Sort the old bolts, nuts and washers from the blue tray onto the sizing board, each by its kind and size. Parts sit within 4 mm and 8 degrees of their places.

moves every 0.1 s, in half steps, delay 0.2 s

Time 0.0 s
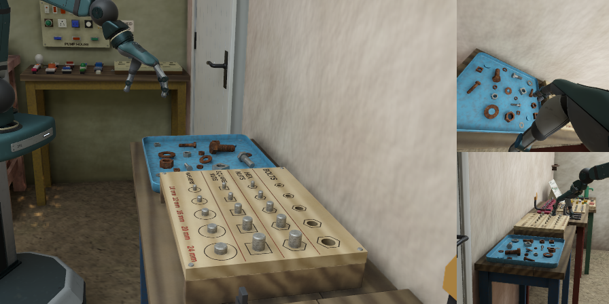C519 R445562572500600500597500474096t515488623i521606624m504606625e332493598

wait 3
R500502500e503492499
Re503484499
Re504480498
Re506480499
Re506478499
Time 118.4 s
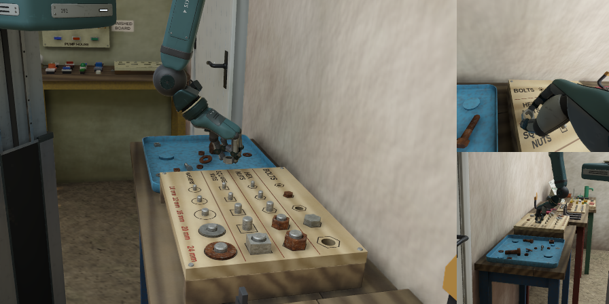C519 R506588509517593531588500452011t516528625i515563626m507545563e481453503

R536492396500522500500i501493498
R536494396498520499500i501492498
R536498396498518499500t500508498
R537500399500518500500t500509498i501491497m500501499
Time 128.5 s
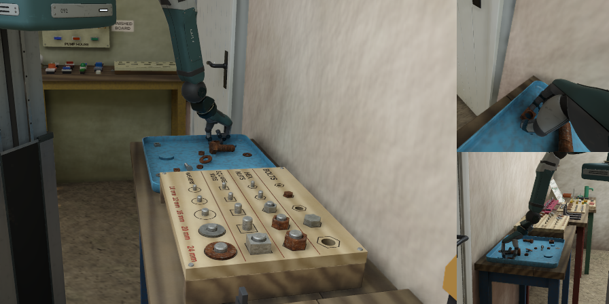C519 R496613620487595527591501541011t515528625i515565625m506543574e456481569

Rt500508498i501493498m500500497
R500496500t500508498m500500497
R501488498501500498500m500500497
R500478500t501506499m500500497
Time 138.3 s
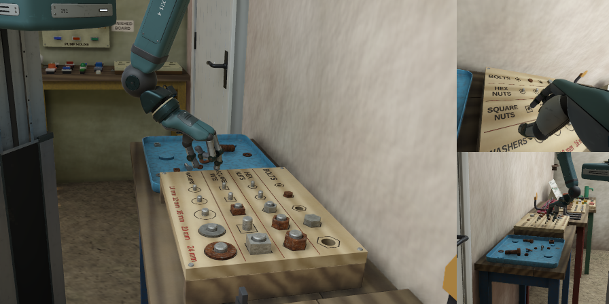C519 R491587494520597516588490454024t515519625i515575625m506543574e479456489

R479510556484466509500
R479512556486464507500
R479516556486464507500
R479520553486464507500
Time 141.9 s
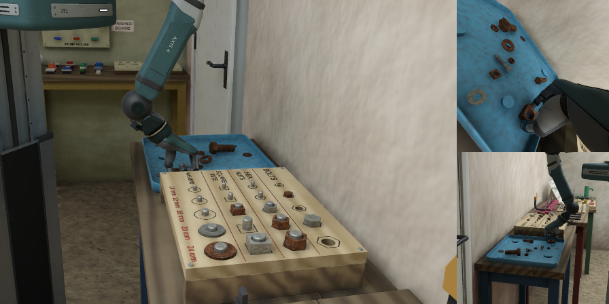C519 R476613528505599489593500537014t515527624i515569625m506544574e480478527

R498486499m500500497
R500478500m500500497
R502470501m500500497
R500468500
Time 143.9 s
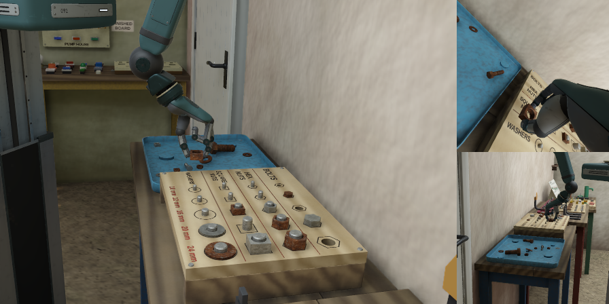C519 R486584504501599488600500508013t515528624i515568625m506545562e479446502

R541498400498524499500
R541498400498522499500
R539500399500522500500
R538500400500520500500
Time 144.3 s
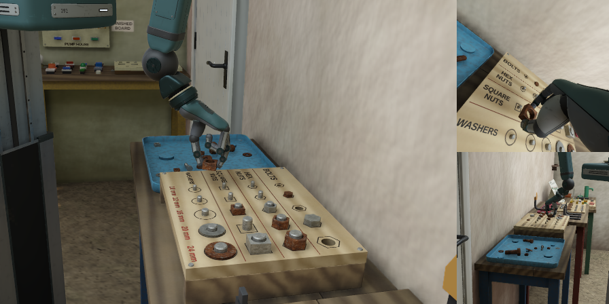C519 R495583484499599489599500488013t515528624i515568625m506545562e475442487

R538500400498518499500
R538502400498518499500
R537504402500516500500
R534506410500514500500
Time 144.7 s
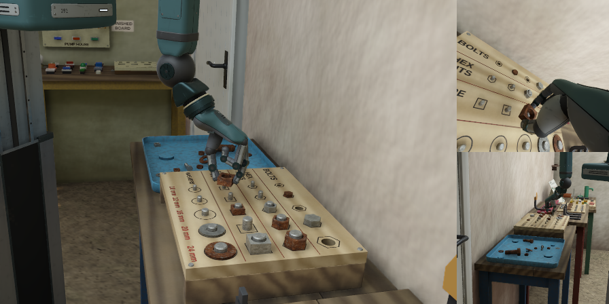C519 R504583463497599489596500474013t515528624i515568625m506545562e471442475

R530508424498512499500
R519516450
R510522471498504499500
R503516488
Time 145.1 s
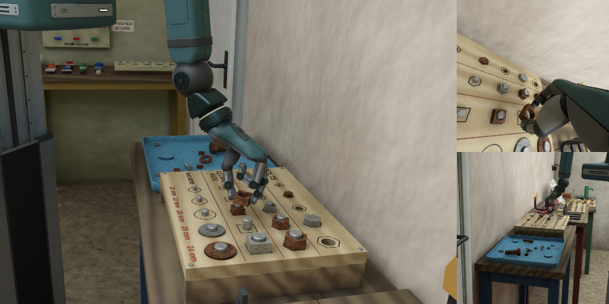C519 R512585444496599490593500463013t515528624i515568625m506545562e468446467

R501506496
hold
hold
R500508500
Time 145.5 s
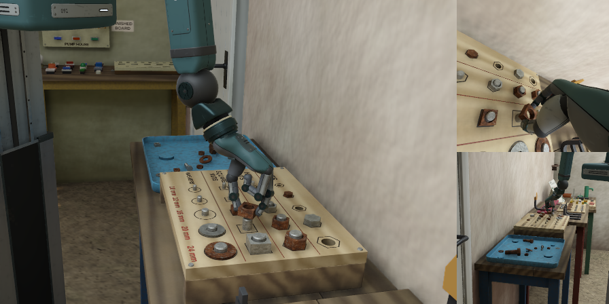C519 R514588441496599489592500462013t515528624i515568625m506545562e468450465

R500516500
R500522500
R500524500
R498522499503504499500
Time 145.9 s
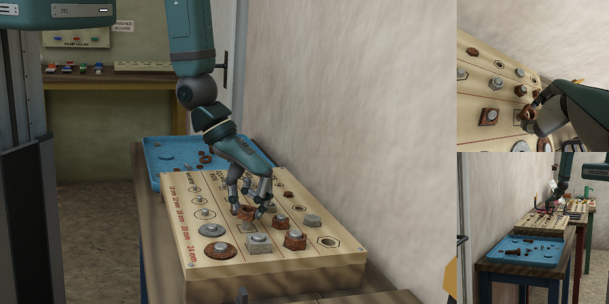C519 R514590440496599489592500462013t515528624i515568625m506545562e469452465

R498516499507510497500
R498508499511518495500
R498502499514524493500
R499500497517528490500
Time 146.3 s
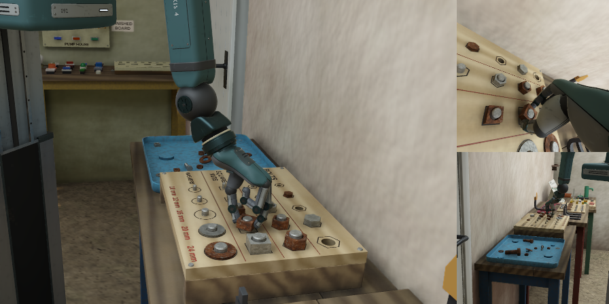C519 R513594440496600492591500459013t515528624i515568625m506545562e469456465

R498500496516528487500
R497500498516530487500
R497500498516530487500
R497500498515528486500t501507499i501491498
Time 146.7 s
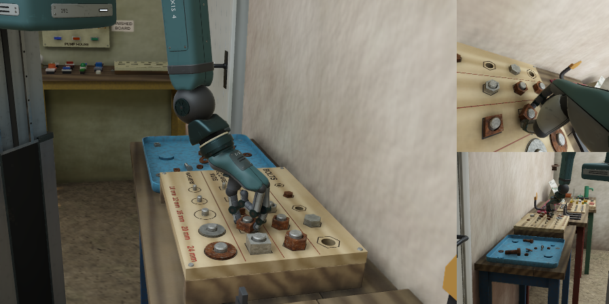C519 R514595440503600503581499442013t515528624i515568625m506545562e469457463

R497500498516528484500
R496500499514530483500
R496502499515528481500
R496502499513528480500
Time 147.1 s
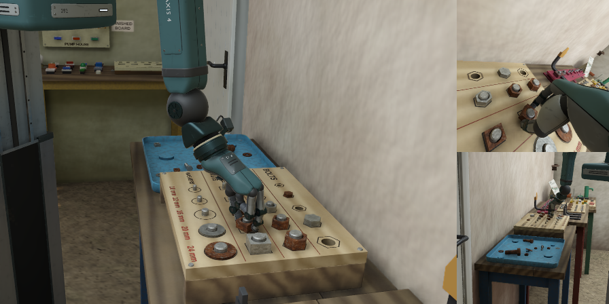C519 R513595440515598513567499426014t515527624i515568625m506545562e468458462

R496502499512526479500
R496502499512526479500
R494502501511526476500
R494502501511524473500
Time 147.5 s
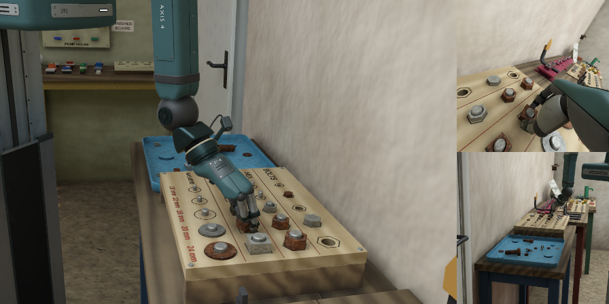C519 R513595440533593518550499413014t515527624i515568625m506545562e468460461

R494504501511522473500
R494504501510520475500
R494504501507518476500
R497504501505514479500
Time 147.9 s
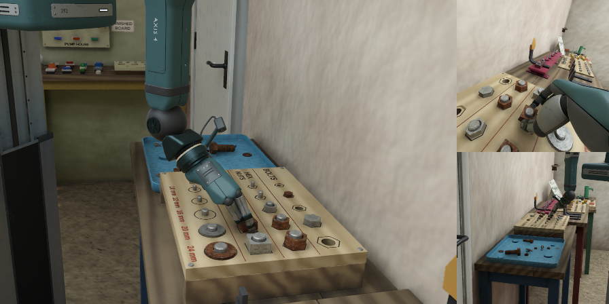C519 R513595440552583518534500406014t515527624i515568625m506545562e468465460

R497504501503508485500
R497502501502504494500
R500502500501502498500
hold
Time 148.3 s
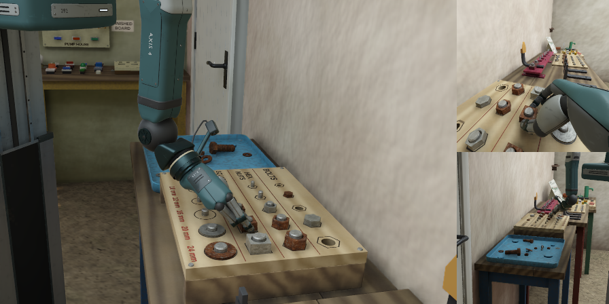C519 R513595440566574516524499403014t515527624i515568625m506545562e468471460

R500500500
Rt500506499i501494499
Rt500502500i500498500
Rt500499500i500501500
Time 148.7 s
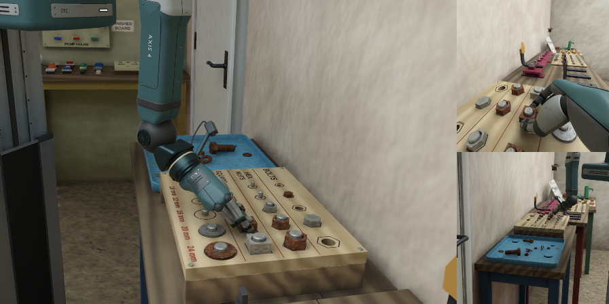C519 R513595440566573516523500403014t516527624i515568625m506545562e468471460

Rt500497500i500503500
Rt500495500i500505500
Rt500492500i500506500m500499505
Rt500494500i500503500m500499506
